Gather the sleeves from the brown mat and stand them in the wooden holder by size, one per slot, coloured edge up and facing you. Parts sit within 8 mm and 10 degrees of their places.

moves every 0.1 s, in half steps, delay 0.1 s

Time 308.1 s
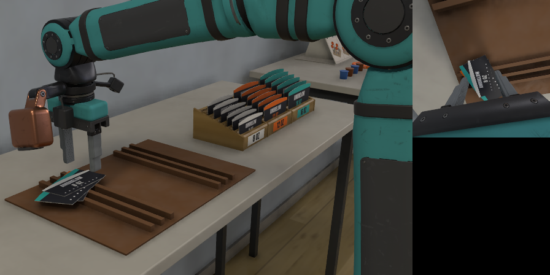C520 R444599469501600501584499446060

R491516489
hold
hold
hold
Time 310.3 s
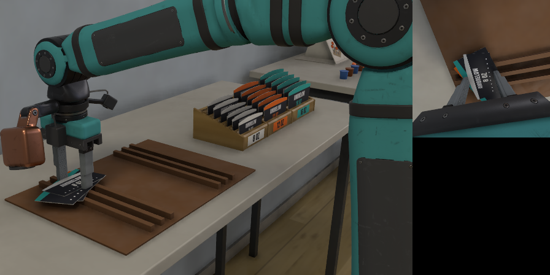C520 R443605467500600500584500446055

hold
hold
R501492499
R506482500
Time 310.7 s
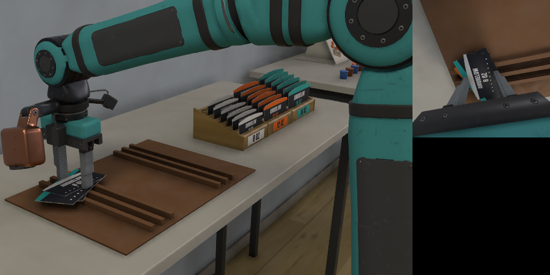C520 R443605467500600500584500446055

R526472507501506501500
R553466516501516501500
R585468526500544500500
R605474531500572500500
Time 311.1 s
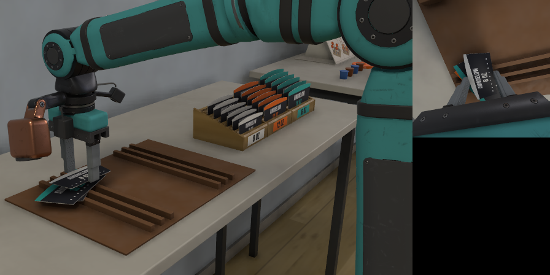C520 R447601468500600500581500441055

R613484533500594500500
R613488533500602500500
R613492533500604500500
R616494533501604499500
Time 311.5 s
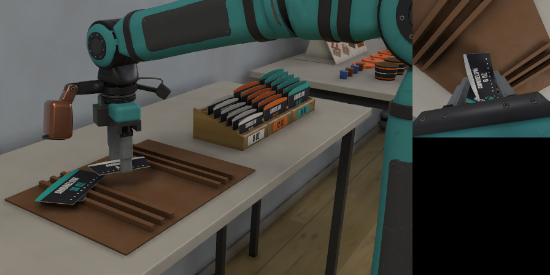C520 R468599475499600499534500406055

R622494536501604499500
R626496537501604499500
R629498540501604499500
R632500540501604499500
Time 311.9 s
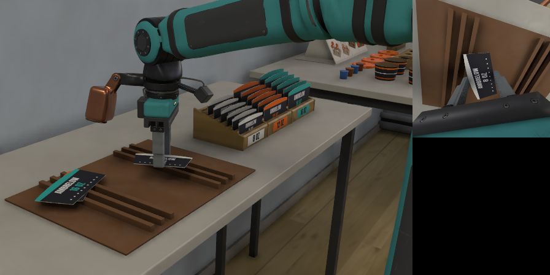C520 R485598480499600499482499402055

R632500542501604499500
R634502544501604499500
R632502548501602499500
R630504551500602497500
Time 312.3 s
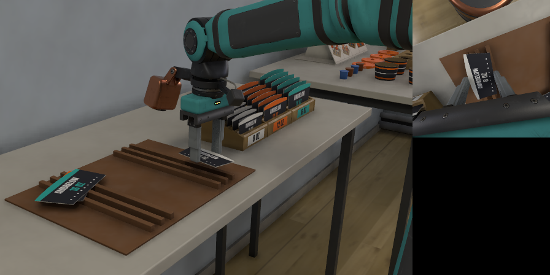C520 R507599488499600499429499430055

R625506553500602497500
R621508554501604496500
R617508556503604497500
R611510556503604497500
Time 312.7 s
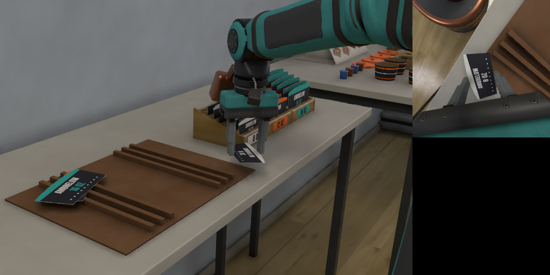C520 R528600496499600499402499482055

R610512560501604499500
R609518562500600497500
R602522561500580497500
R590526556500554497500
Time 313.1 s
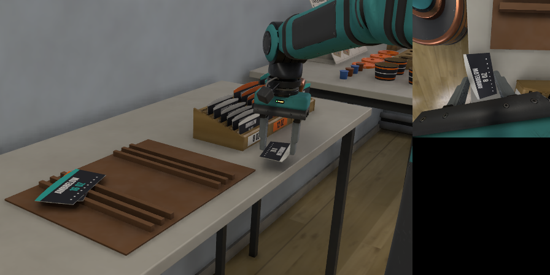C520 R546602506499600500409499541055

R565530541501528499500
R542532528501512499500
R520526513
R509520505
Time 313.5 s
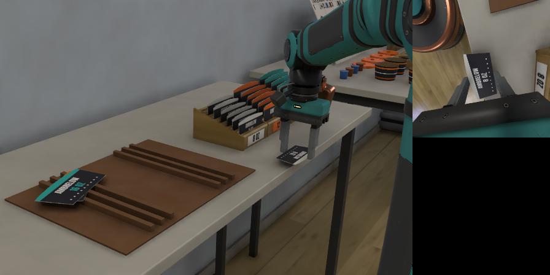C520 R556608513499600500418500557055

hold
R501502499500500500510
hold
hold
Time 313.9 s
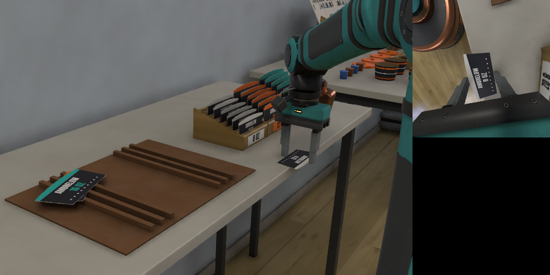C520 R557610514500600500418500557065

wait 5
R501498496
hold
hold
R500492497505500507500
R500488497511500515500
R503484497521500527500
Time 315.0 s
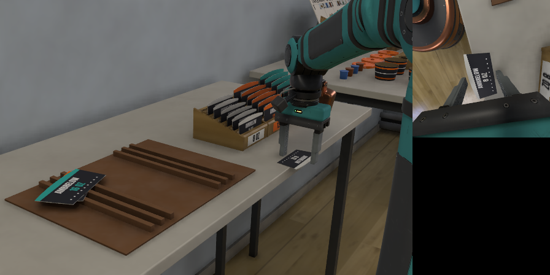C520 R557610514499600500418499557065

R506484497526500537500
R508486494530500544500
R510490493532500545500
R512492492532500545500
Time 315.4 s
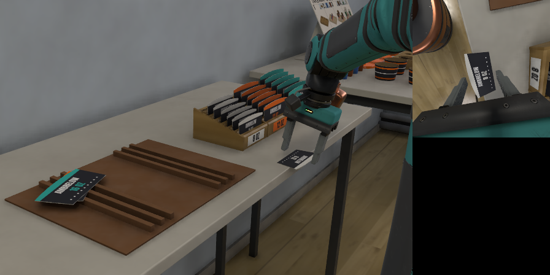C520 R557608513481597512420477555065

R514496491533502544495
R514498491532502545500
R512498490532502545495
R511498491532500545500
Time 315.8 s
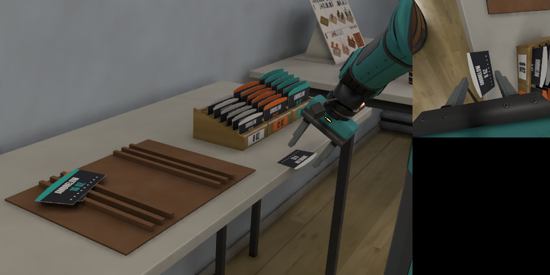C520 R559607512457585529430448548060

R510500493532500545494
R508500494532500545500
R505502494532500545494
R504502496532500545500
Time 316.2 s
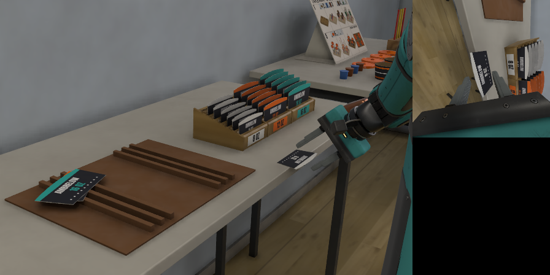C520 R561607511437565543447424537049

R501504499532500545492
R497502503532502545500
R492500506530502544495
R489498506527500538500
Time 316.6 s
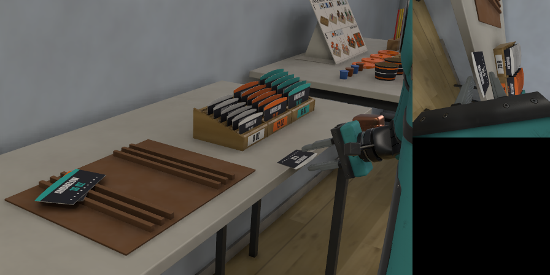C520 R561608511424538552469407521035

R489498506521500530500
R493498505514500521500
R496496502506500511470
R499496499
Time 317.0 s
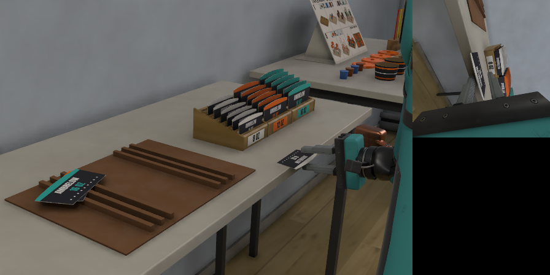C520 R559608513419516556487401509030

hold
hold
hold
hold
R500486497
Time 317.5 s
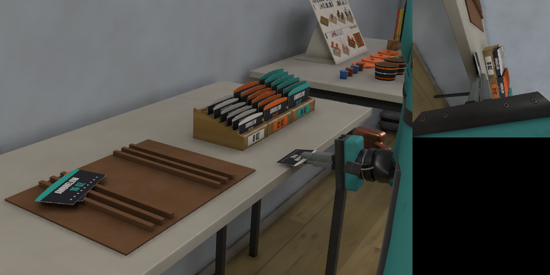C520 R559608513418514556489401508000

R499470499501500496500
R488446508508496477500
R475430518514492453500
R464426527524484432500
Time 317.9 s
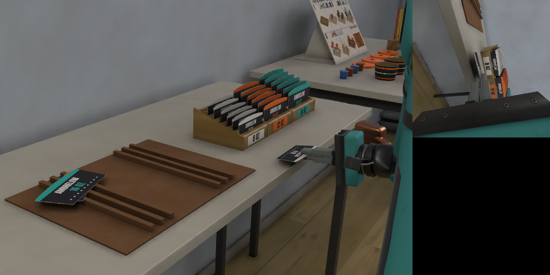C520 R559605513419516556485401507000

R463432531533476419500
R462442533540468415500
R460448534542460413500
R459450536542454416500
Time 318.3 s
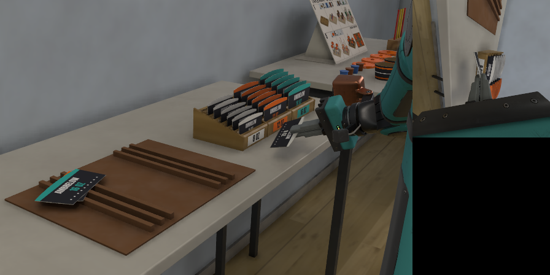C520 R552594518424541551446417487000

R456452539539450419500
R454454539536444422500
R451456542534440425500
R448456542528434428500
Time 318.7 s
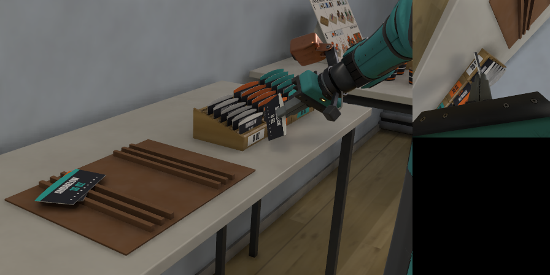C520 R545586525437564543423456453000

R447456543525430431500
R445460545521426433500
R444462546517422434500
R444466546511420437500
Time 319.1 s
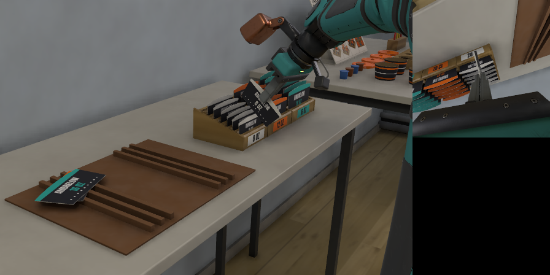C520 R536580532453582532439496421000

R444466546507416442500
R444468546502414445500
R444470543498412449500
R445474542495410452500
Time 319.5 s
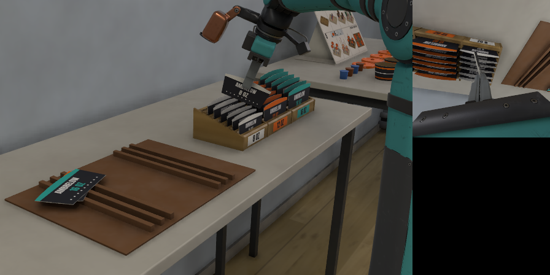C520 R527574540472594519485515402000

R447478541491408457500
R451480539490404464500
R455484537489404471500
R455490537493406480500
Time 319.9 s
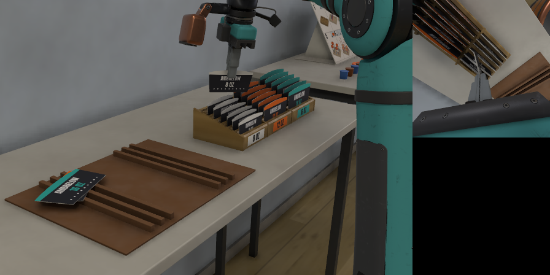C520 R516571549494600504547507412000

R455496534495414487500
R467508524497440494500
R482518514
R494518503
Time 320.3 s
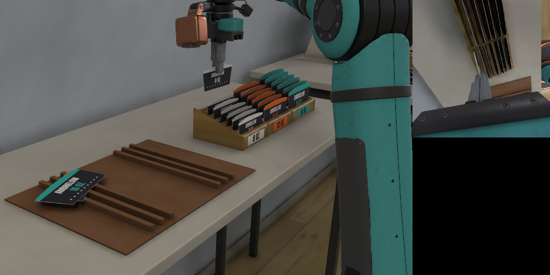C520 R510571554500600500581500442000

hold
hold
hold
hold
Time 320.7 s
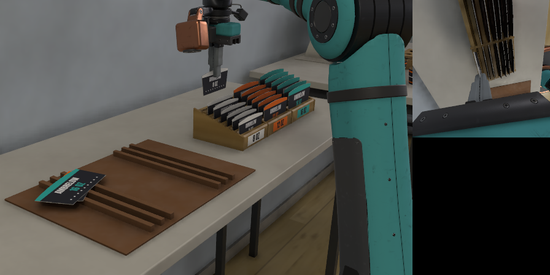C520 R509573555500600500582500443000

R501512496
R501526496
R501536496
R501536499
R501536499
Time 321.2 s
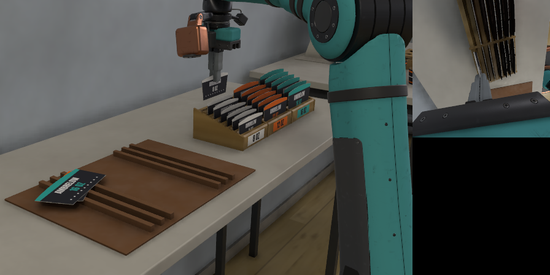C520 R509577555500600500582500443000

R501536499
R500536497
R500536497
R500528497
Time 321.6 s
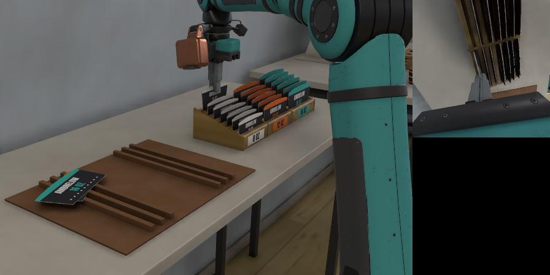C520 R510583555500600500582500443000

R500520497
hold
R500502497501500501510
hold
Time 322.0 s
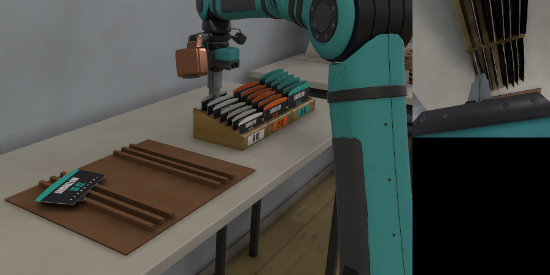C520 R509588555500600500582500443000

hold
hold
hold
hold
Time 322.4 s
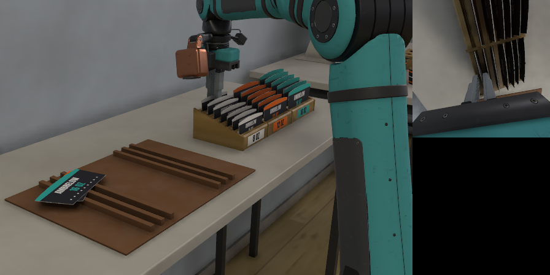C520 R509588555500600500582500443010

R503484497
R498470493
R483454474500498500500
R461448445500496500500
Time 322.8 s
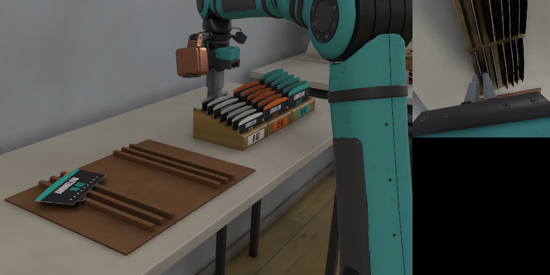C520 R509586555500600500582500443010

R437462409500490500500
R417484383500486500500
R405504367500484500500
R399514361500484500515
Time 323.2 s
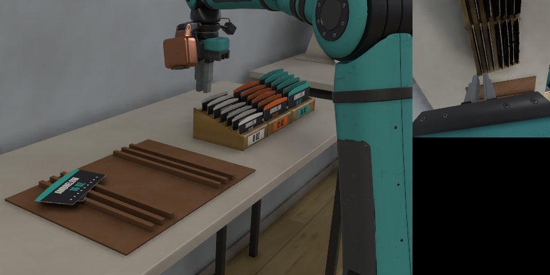C520 R501580543500600500585500447010

R401520360500484500500
R401522360499486501519
R401524360499486501500
R399526361499486501515
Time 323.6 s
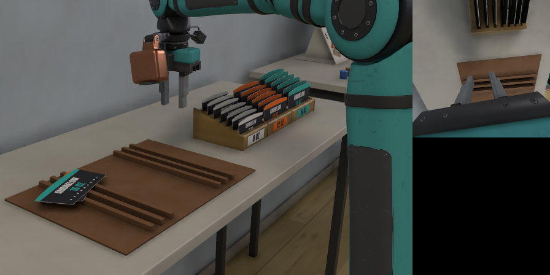C520 R484583520501600501589500455041

R401528360499486501500
R401530363499486501514
R401534363499486501500
R401536363499486501509
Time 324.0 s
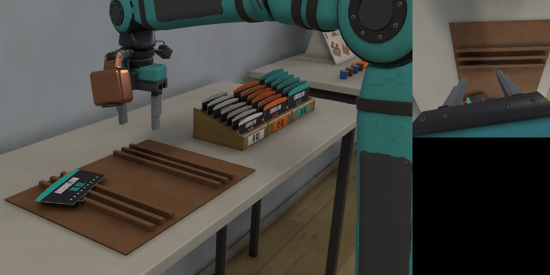C520 R467588498500600501592500462070

R402540364499484501500
R407542368499484501500
R420542389499486501500
R437540412
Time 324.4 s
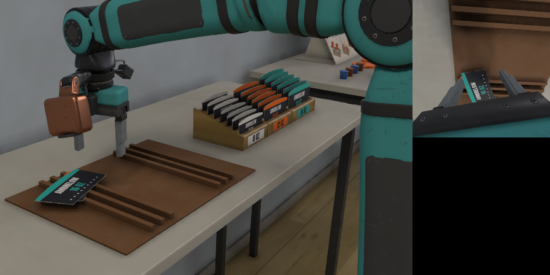C520 R451595475501600501595500470079

R461536445
R479528470499498501500
R492518488
hold
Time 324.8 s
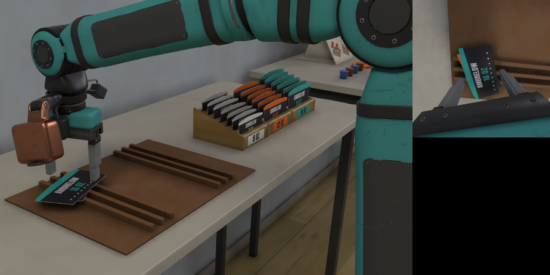C520 R442601464500600501596500474079

hold
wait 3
R501498501
hold
hold
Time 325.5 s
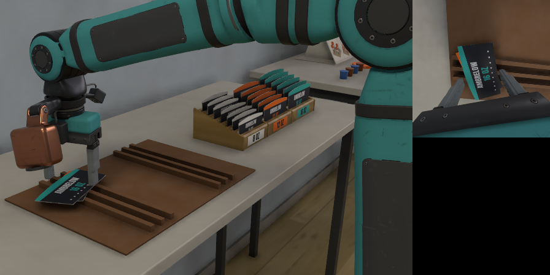C520 R442603463500600500597500474079

R503496500
hold
hold
R501508499
R501516499
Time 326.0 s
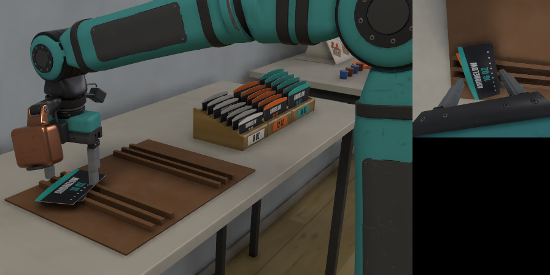C520 R442602464500600500597500474079

R501518499
R501512501
R503506500
hold
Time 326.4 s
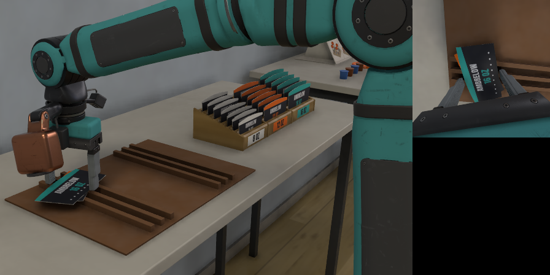C520 R442605464500600500597500474079

hold
R501498499500500500492
hold
hold
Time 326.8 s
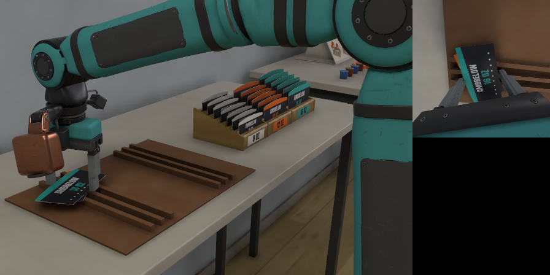C520 R442606464500600500597500474075

R501498499500500500492
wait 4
R501490499
R506482500
R526472507500506500500
R552466518500518500500
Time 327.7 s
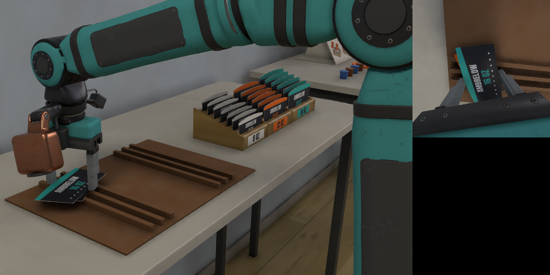C520 R442605464500600500597500474075

R580470528500546500500
R599478534500572500500
R603488535500592500500
R602492534500600500500
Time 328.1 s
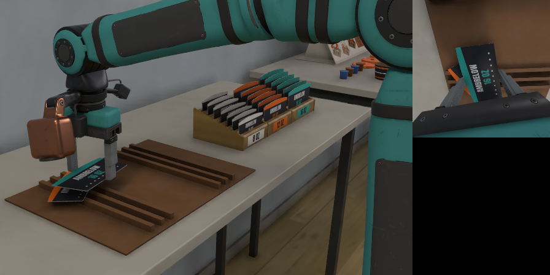C520 R455600468500600500586500448075

R600494532501602499500
R602496534501604499500
R608496536501604499500
R612498538501604499500
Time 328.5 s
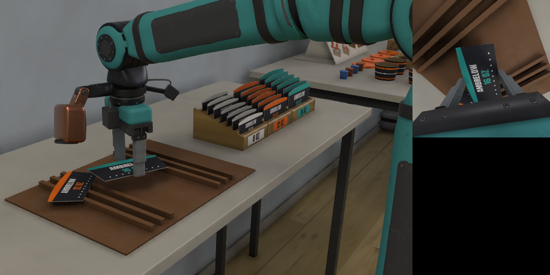C520 R470599473500600500548500412075

R615498538501602499500
R618500537501602499500
R621500540503602500500
R622502541503604500500
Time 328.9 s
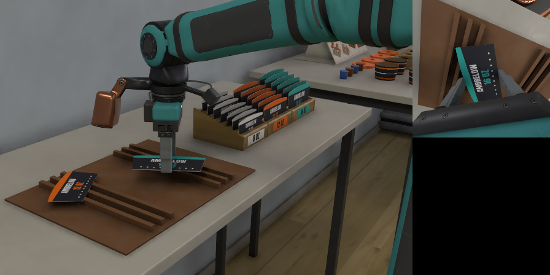C520 R488599480500600499490499400075

R621502543501604499500
R621504546501604499500
R618504549501602499500
R615504552501602499500
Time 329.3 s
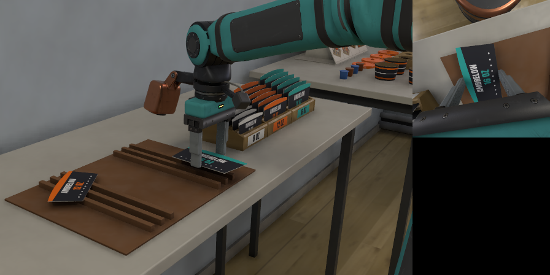C520 R508600487499600499435499424075

R613506552501602499500
R607506552500602497500
R603508554500604497500
R597508554500604497500
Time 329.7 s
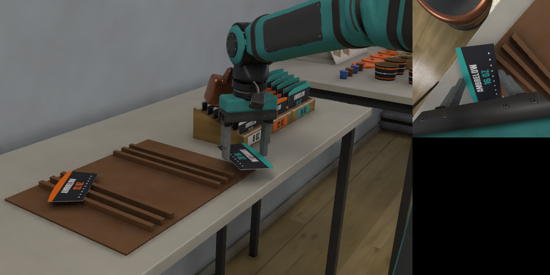C520 R527602496499600500403499474075

R597510557501604499500
R597512560501598499500
R595516560501580499500
R586520557500556497500
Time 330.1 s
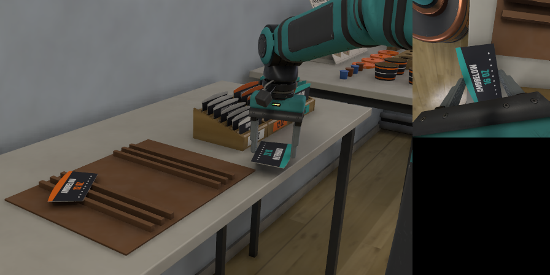C520 R543603505499600500406499533075

R564524545500532497500
R542524531
R522520515
R509514505
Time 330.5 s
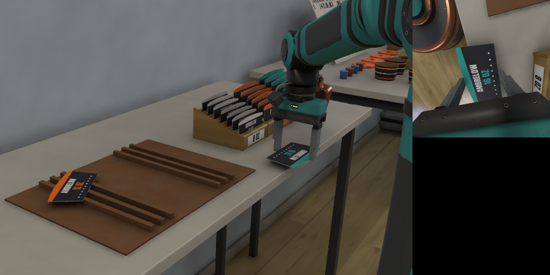C520 R555607513499600499418500557075

R503508500
R501502499500500500510
R501500499
hold
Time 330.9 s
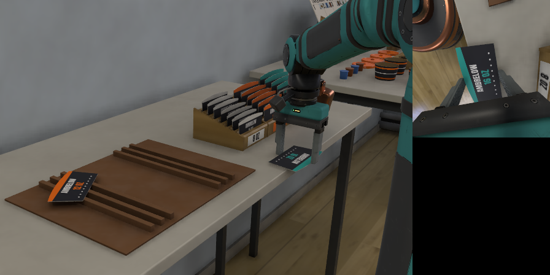C520 R556610514500600500418500557078

hold
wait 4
R500498494
hold
hold
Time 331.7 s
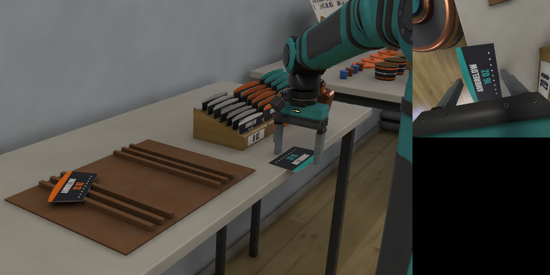C520 R556610514500600500418500557085

hold
hold
R501490499507500507500
R501486499512500516500
R504480496521500527500
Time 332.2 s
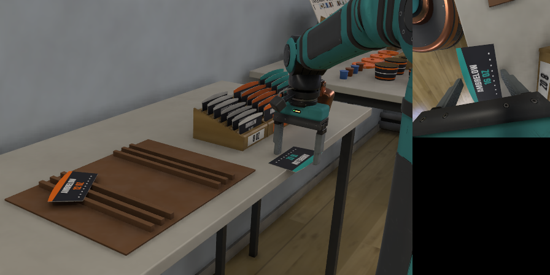C520 R556609514498600501418498557085

R507480495526500537500
R510482495530500541500
R512486492532500545500
R517490491532500545500
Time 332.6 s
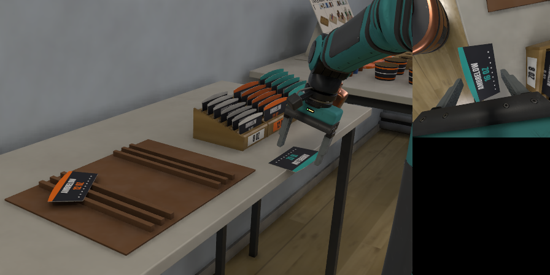C520 R557607514478596515420473554085

R518494486532500545491
R518498486532500545500
R518498486532500545490
R516500488532502545500
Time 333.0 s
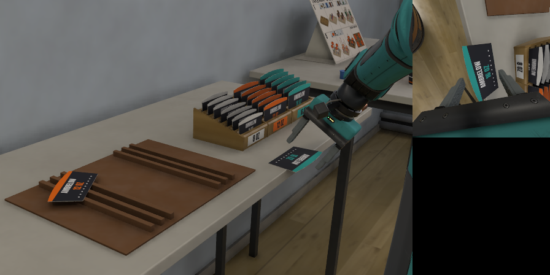C520 R560606512451581533433441546067

R515502489532502545492
R512504490532500545500
R510506493532500545489
R505506494532500545500
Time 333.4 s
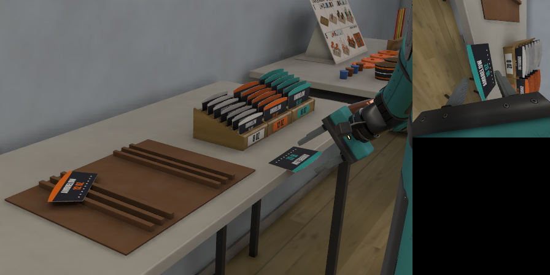C520 R562607510435562544449421535049

R501506499532500545489
R494502503532500545500
R489498509530500544493
R484494512527502538500
